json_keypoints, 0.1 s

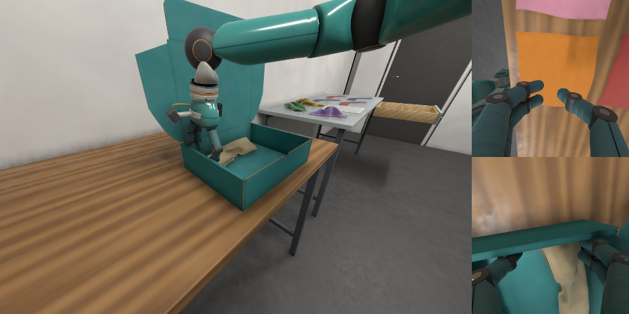R 499 -280 873, 15 1 -99, 98 -12 15, 79, tips 0 -49 146, 12 47 147, -12 48 147. L 420 280 948, -1 1 -100, 100 0 -1, 19, tips 0 18 145, 12 -17 147, -12 -17 146. Base. Head -46 28. Camera 172 -66 1067, 61 -63 -47, -72 -70 0
{"right": {"points": [481.2, -280.9, 992.0, 450.4, -274.4, 866.1, 547.5, -285.8, 880.5], "thumb": [0.0, -48.6, 145.5], "index": [11.5, 47.3, 146.5], "middle": [-11.5, 47.5, 146.7]}, "left": {"points": [421.2, 279.4, 1068.5, 439.3, 280.1, 948.3, 400.7, 280.2, 948.7], "thumb": [0.0, 18.4, 145.3], "index": [11.5, -17.3, 146.7], "middle": [-11.5, -17.4, 146.3]}, "base": [0.0, 0.0, 0.000], "head": [-0.801, 0.488]}

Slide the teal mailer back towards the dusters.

{"right": {"points": [482.1, -267.5, 991.1, 450.2, -262.0, 865.3, 547.9, -272.8, 879.3], "thumb": [0.0, -49.2, 145.5], "index": [11.5, 46.8, 145.7], "middle": [-11.5, 47.9, 146.7]}, "left": {"points": [421.3, 279.4, 1068.8, 439.3, 280.1, 948.6, 400.9, 280.3, 949.0], "thumb": [0.0, 18.6, 145.1], "index": [11.5, -17.2, 146.8], "middle": [-11.5, -17.2, 146.2]}, "base": [-0.1, 0.0, 0.000]}
